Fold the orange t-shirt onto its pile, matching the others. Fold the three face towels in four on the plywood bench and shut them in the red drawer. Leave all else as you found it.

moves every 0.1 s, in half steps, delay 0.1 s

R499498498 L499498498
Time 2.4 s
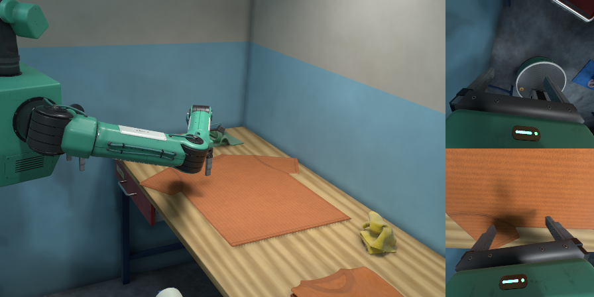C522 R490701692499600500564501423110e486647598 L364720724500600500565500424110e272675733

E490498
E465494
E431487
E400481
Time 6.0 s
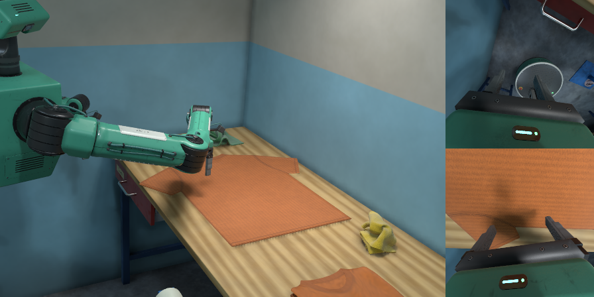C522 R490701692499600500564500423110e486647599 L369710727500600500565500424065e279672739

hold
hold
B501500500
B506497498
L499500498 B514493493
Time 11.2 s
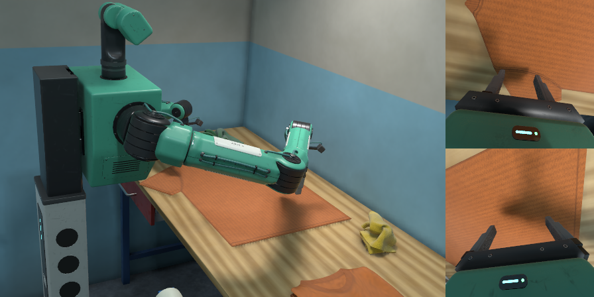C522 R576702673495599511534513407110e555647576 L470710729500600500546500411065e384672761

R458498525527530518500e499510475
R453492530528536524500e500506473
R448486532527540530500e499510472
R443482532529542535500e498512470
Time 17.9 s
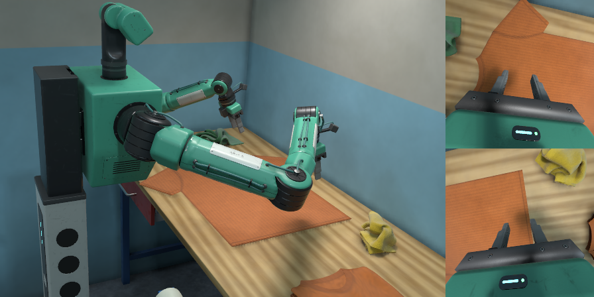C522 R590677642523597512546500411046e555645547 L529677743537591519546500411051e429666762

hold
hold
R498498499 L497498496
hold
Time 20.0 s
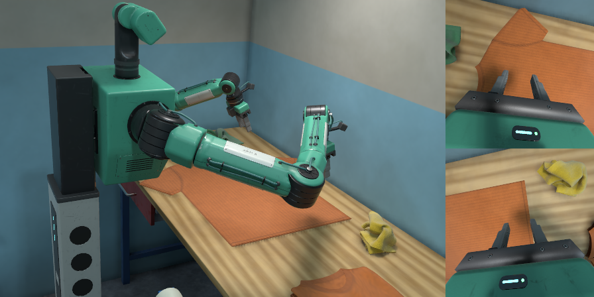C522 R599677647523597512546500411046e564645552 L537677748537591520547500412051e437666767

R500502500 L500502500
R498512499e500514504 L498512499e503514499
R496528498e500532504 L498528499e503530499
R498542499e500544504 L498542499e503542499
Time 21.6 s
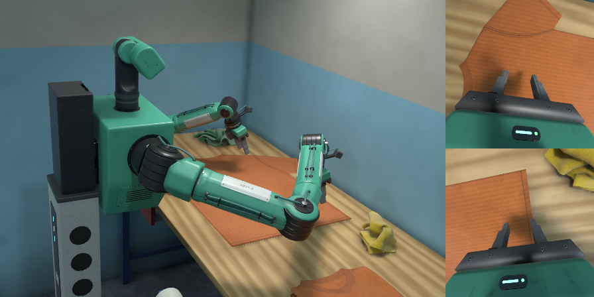C522 R599702648523597512546500411046e564670553 L537702748537591520547500412051e437691767

hold
hold
Le500484509
L499498497e493460521
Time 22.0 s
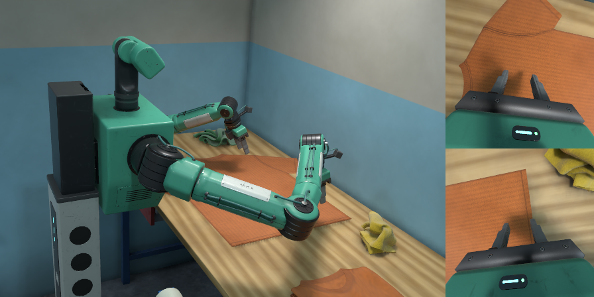C522 R599702648523597512546500411046e564670553 L537702748537591520547500412051e437691767

Le491446527
Le491442527
Le492444523
Le494444520
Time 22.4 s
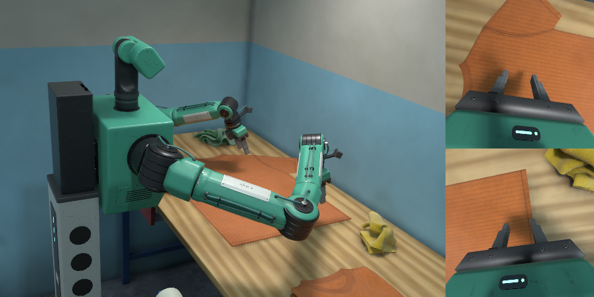C522 R598702648523597512546500411046e564670553 L537702748537591520547500412051e435681772

Le494454515
hold
hold
hold
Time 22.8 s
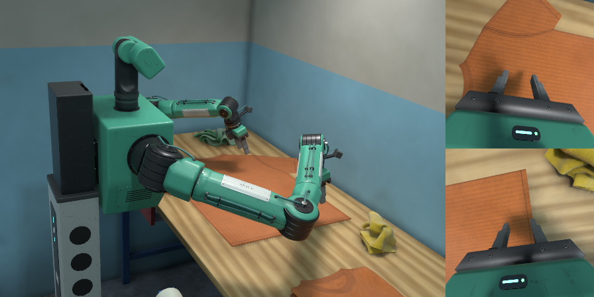C522 R598702648523597512546500411046e564670553 L537702748538591520547500412051e434672775

R517508507 L534508518
R535516516499500502500 L571516537
R545522521 L590522544
R545520521499500502500 L590522544501500498500
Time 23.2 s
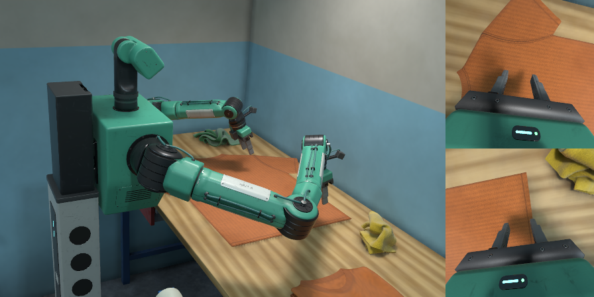C522 R602704649522597511546500411046e564671555 L544704752537591520547500412051e439673773

R542518519 L587518545e566500473
R539518520500500500500 L585516544e567496472
R542518519499500502500 L587518545e572496465
R544520520 L589520546
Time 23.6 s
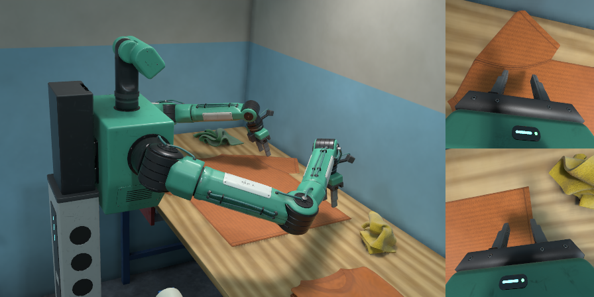C522 R612709654521597511546500411046e565671563 L563708761538591520547500412051e452673768

R543518522 L589518546
R541518521500500500500 L587518545502500496500
R542518519499500502500 L588516543
R540516519 L582516542
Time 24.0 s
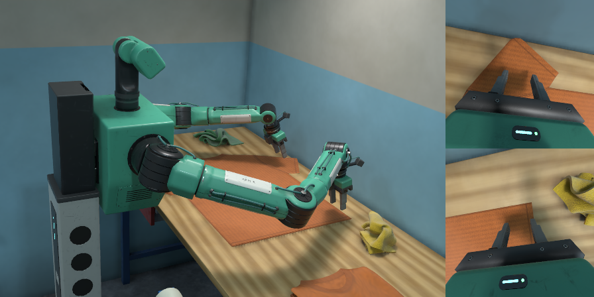C522 R621713659519598510546500411046e565671572 L582713772538590520547500411051e468672759

R523510512 L550508526
R505502503 L516502508
hold
hold
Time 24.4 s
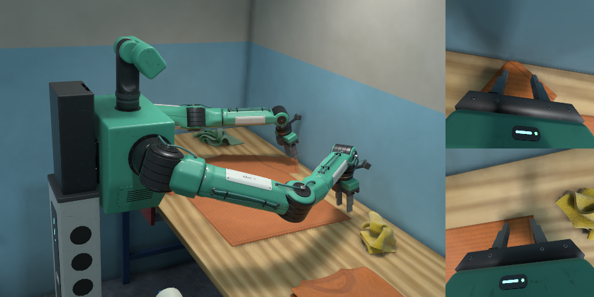C522 R627716662518598510546500411046e565670578 L594716777538590520546500411051e480669749

hold
hold
R500500500
hold
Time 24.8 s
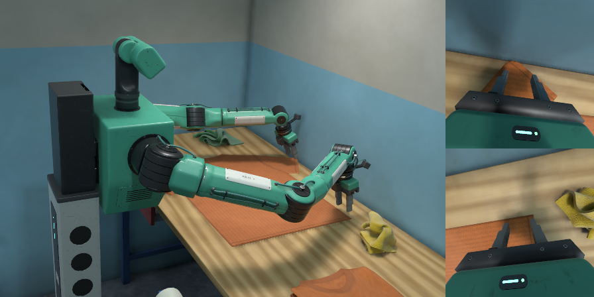C522 R627716662518598510546500411046e565671578 L594716778539590520547500411051e480669749

hold
hold
R500508500 L498508499
R500520500 L499520502
R500526500 L499526502
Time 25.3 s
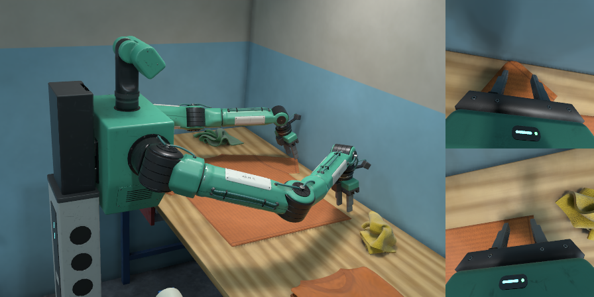C522 R627717662519598510546500411046e565671579 L594717778539590520547500411051e480669749

R501526498 L499524502
R501524498 L499522502
R500522500 L499520502
R499514502 L498512499
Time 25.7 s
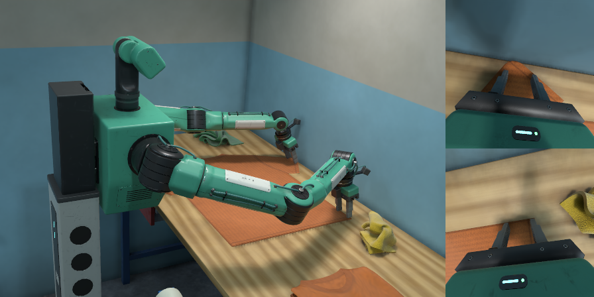C522 R628723662519598510546500411046e564673579 L594723778539590520547500411051e481671747

L498508499
hold
hold
R498514499499500502494 L498508499500500500493
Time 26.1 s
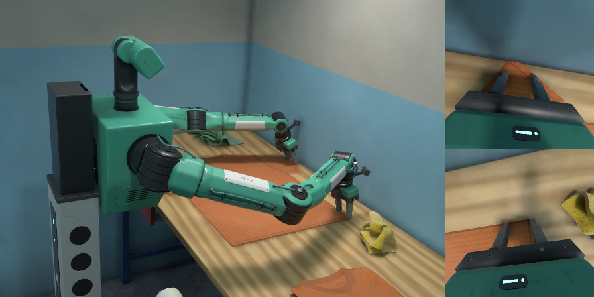C522 R628723662519598510546500411046e564674580 L594723778539590521546500411051e482672746

hold
L497508501
R498512499498500499500
R498512499498500499494 L497508501499500502493
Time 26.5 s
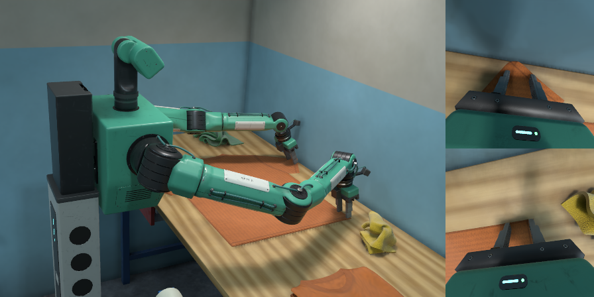C522 R628723662518598510546501411040e564674580 L594723778539590521546500411044e482672746

hold
R499514497499500502494 L498508499499500502494
hold
R499512497498500499494 L498508499500500500493
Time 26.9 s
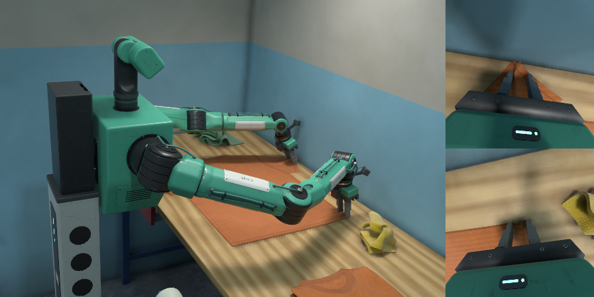C522 R628723662518598510547501412029e564674580 L594723779539590520546500411031e482672746

hold
hold
R499514497499500502494 L497508501499500502494
hold
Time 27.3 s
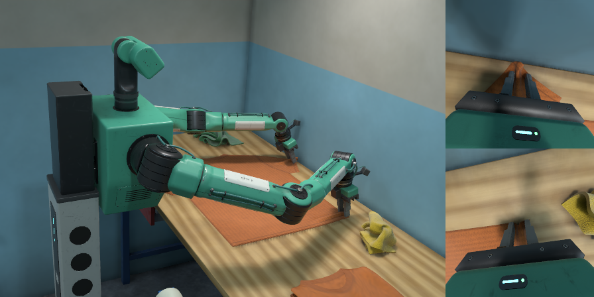C522 R628723662519598510547500412023e564674580 L594723778539590521546500411024e482672746

hold
hold
R499512497498500499494 L498508499500500500494
hold
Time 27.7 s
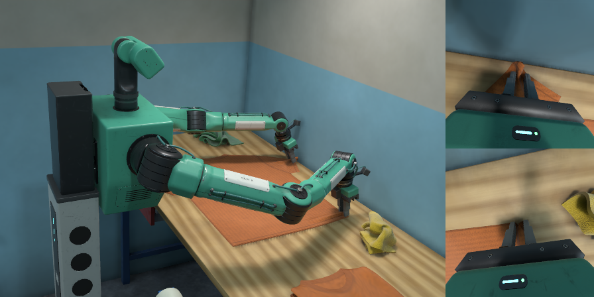C522 R628723662518598510547500412012e564674581 L594723779539590520546500411013e482672746

hold
hold
R499514497499500502496 L497508501501498503495
hold
R499514497500500500497 L497508501500500500500
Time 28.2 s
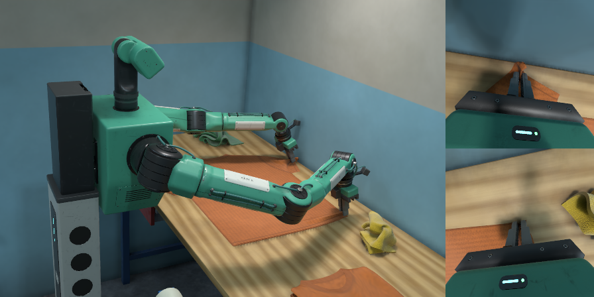C522 R628723662519598510547500412007e564674581 L594723778539590521546500411006e482672746

Re501500503
L497508501499500502495
hold
hold
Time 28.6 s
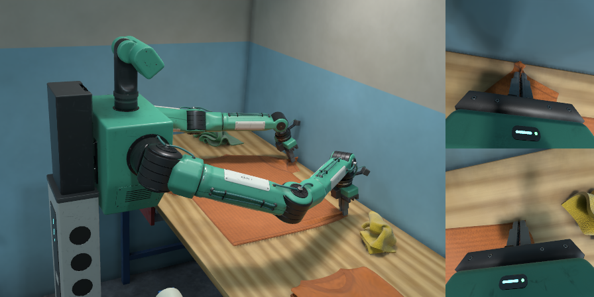C522 R628723662519598510547500412003e564673580 L594723779539590520546500411003e482672746

R499514497499500502490
hold
hold
hold
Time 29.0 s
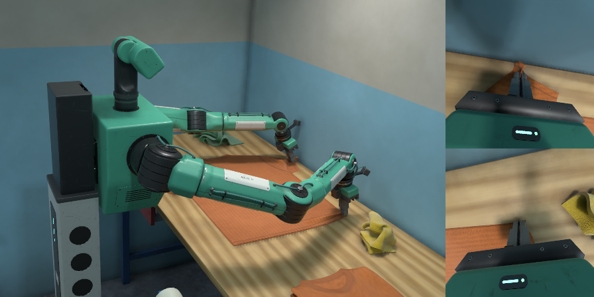C522 R628723662518598510547500412003e564673580 L594723779539590520546500411003e482672746

hold
R497502496501500498500 L496490498501500498500
R497492496503500495500 L493470496e490488515
R494480495503500495500 L487454495502500496500
R490470493504500493500 L481448493502500496500
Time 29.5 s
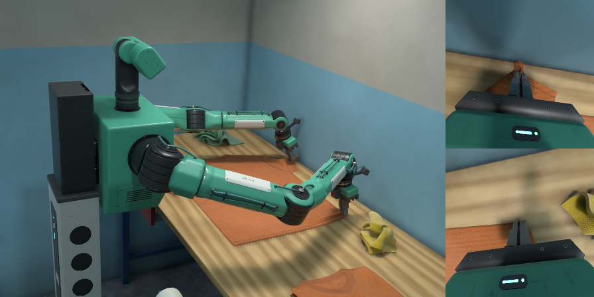C522 R628722662520597511547500412003e564673578 L594720778540589521546500411003e480671748

R488468494504500493500 L478450491502500496500
R486472493504500493500 L475452487502500496500
R485476490503500495500 L470456484502500496500
R482476491501500494500 L465458484502500496500
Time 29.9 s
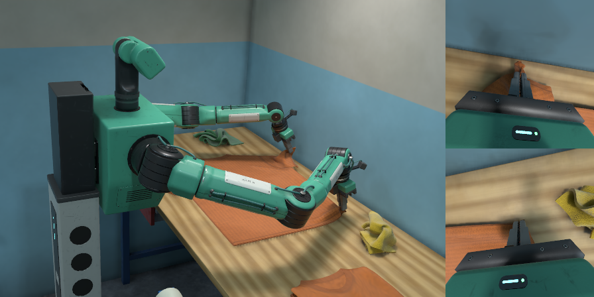C522 R625716661525596514547501412003e565672573 L589710776542588522546500411003e474669755

R479476489501500494500 L462460482504500497500
R477476488504500493500 L459462479
R476478485504500493500 L456464477501500498500
R475480487503500495500 L452466475500500496500e461494527
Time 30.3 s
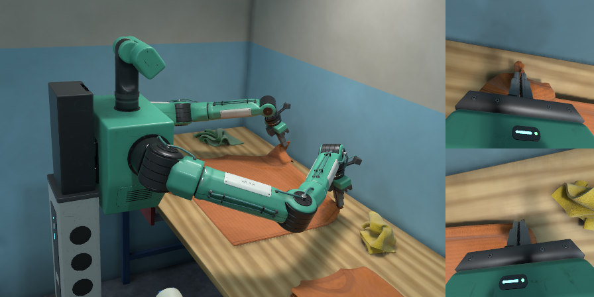C522 R621711659530594516547500412003e565672567 L582701772544587524546501411003e466669761

R473482486503500495500 L449470473502500496500
R472482485503500495500 L447472472501500498500
R471484483503500495500 L443476471501500498500
R468486483504500493500e498496470 L441480470502500496500
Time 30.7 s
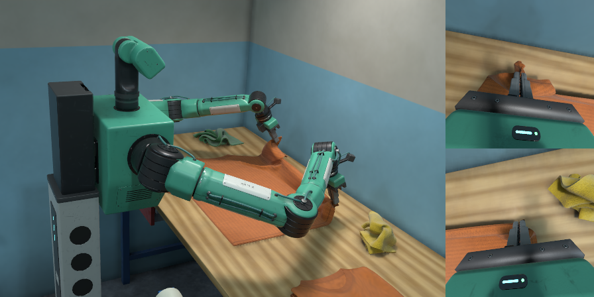C522 R616708656534592518547500412003e564672560 L571695766547585524546500411003e456668767

R468488483504500493500 L440482469
R468488483503500495500 L440484469501500498500
R466492482503500495500 L440488469502500496500
R467494481503500495500 L438492468e458496516
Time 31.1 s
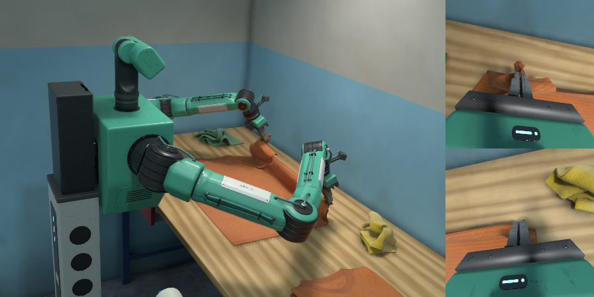C522 R609705652538590520546500411003e563672553 L558692760549583525546500411003e446669772

R467496481503500495500 L438494468501500498500
R467496481503500495500 L436498467502500496500
R466500482504500493500 L438504468
R470502484504500493500 L443506471501500498500
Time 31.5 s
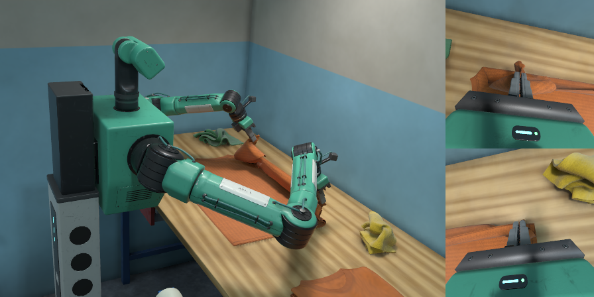C522 R602705648542588522546500411003e562673547 L545691753551582527546500411003e436669775

R480502490 L465504482
L486500493
hold
hold
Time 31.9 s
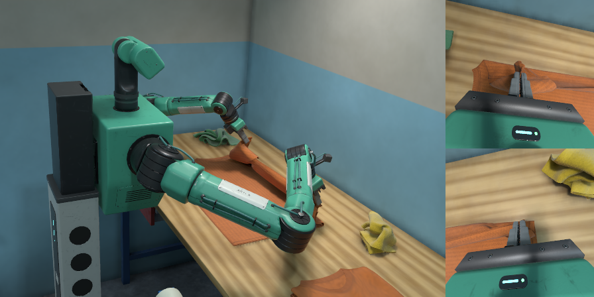C522 R599705647544587523546500411003e560674543 L539692749552581527546500411003e430669776

hold
L498498499
R496496498
R496496498
hold
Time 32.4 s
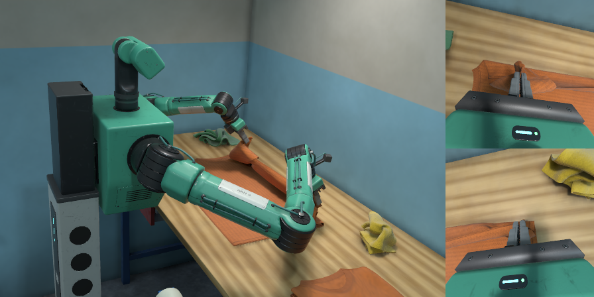C522 R599705647544587523546500411003e560674543 L539692750552581527546500411003e430669776

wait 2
R497484494507500486500 L496478500506500488500
R496472491515500472500 L495460502512500477500
R492466489518500466500 L493450501515500472500
R493466492518500466500 L495452502515498472500
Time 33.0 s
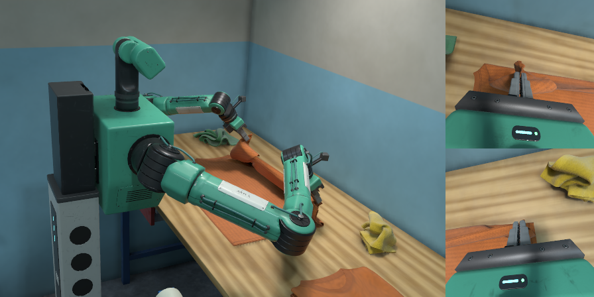C522 R599702646553580528546500411003e559674539 L539688750558576530546500411003e428669777

R495466493518500466500 L495454504515498472500
R495466493517498468500 L496454503514500473500
R494464490516498465500e484504469 L494452503516500474500e478494504
R494468490517500468500e486506475 L495454502516500474500e480494503
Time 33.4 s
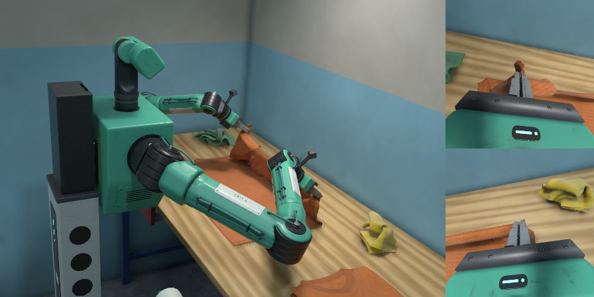C522 R597695644570561537547500411003e556676532 L538678751572559537546500411003e422669778

R495480493510500480500 L496470500509500482500
hold
R500498500
hold
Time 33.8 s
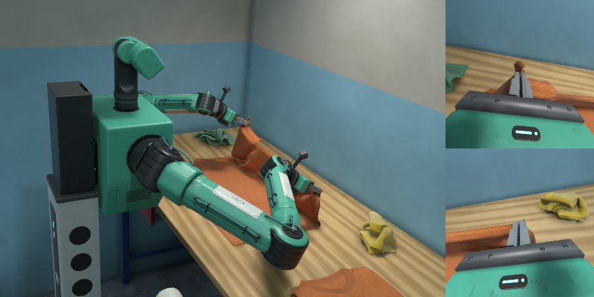C522 R597691643578547541547500412003e554677528 L537672751578547541546500411003e419668778

L498498499
hold
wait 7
R494502495506500489500 L485506494506500488500
R487508491511500479500 L472514488514500473500
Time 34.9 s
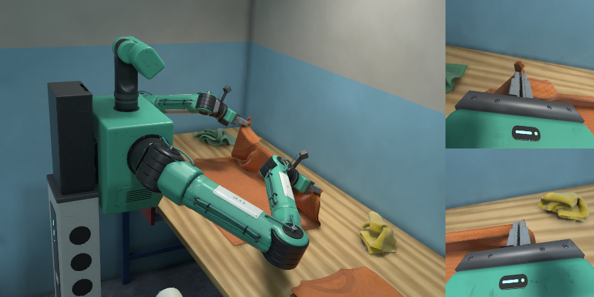C522 R597691643578548541547500412003e554677528 L537672751578547541546500411003e419668778

R480510490514500473500 L465518484517498468500
R480508492514500473500 L466516482517498468500
R482510491513500475500 L468518483517500468500
R482512491512500477500 L468520483517500468500
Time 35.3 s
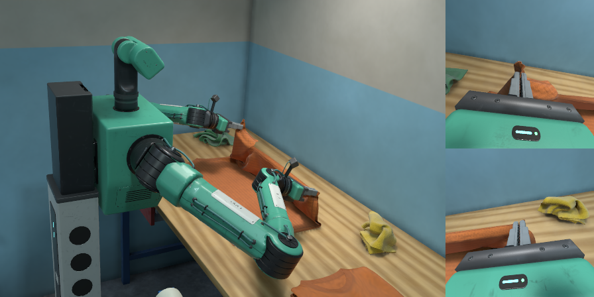C522 R594693642584530545547500412003e549682524 L531676748586525545547500412003e410674777

R482514491 L468524483512500477500
R484518492501500498500 L468528483508500488500
R485520490498500504500e498498495 L468532483506500492500e476508494
R485520490497500505500 L467534485504498493500
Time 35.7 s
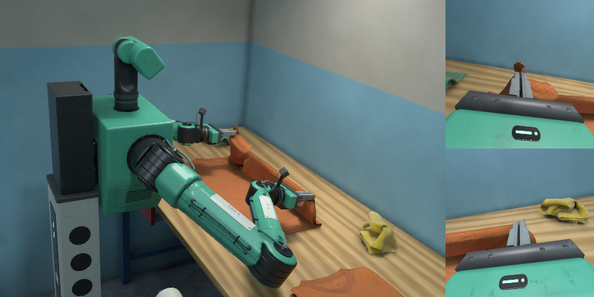C522 R590696640587519546547500412003e546687521 L525682744589507546546500411003e402680775

R485518490495500504500 L467534485504498493500
R484520492495500504500 L470532484504500493500
R489512494498502504500 L480520490
hold
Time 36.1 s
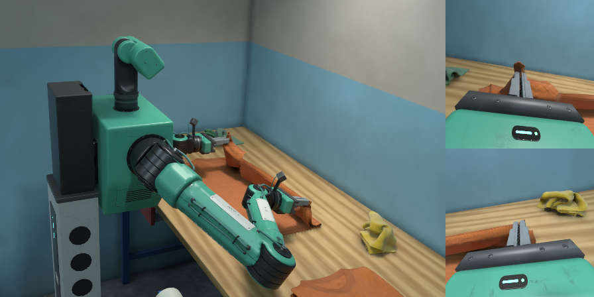C522 R587701638586523546547500412003e545687520 L518689741589500546546500411003e397683773

hold
hold
hold
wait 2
L497498501
